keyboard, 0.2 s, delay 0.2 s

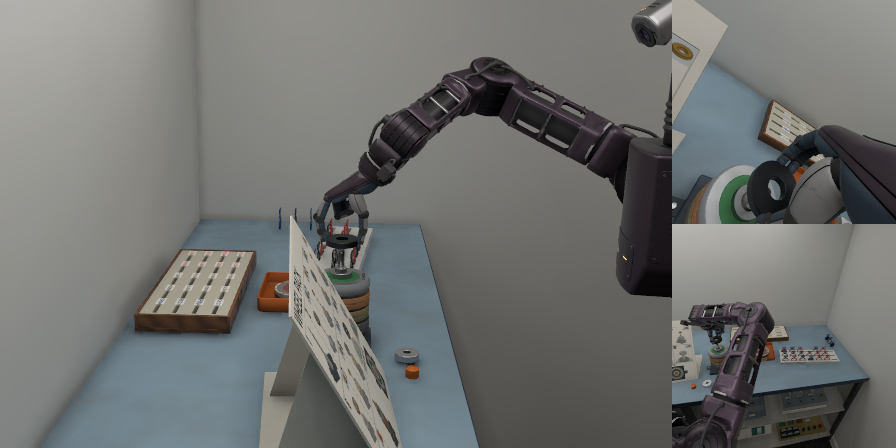R 17 392 1363, 0 100 0, -95 0 31, 48, tips 12 8 104, 20 69 105, 5 69 105, -8 35 47, -18 35 43. Base. Camera 1492, 0 26 96, 100 -2 0

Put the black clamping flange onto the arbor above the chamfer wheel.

> a1 f8 s1 x15
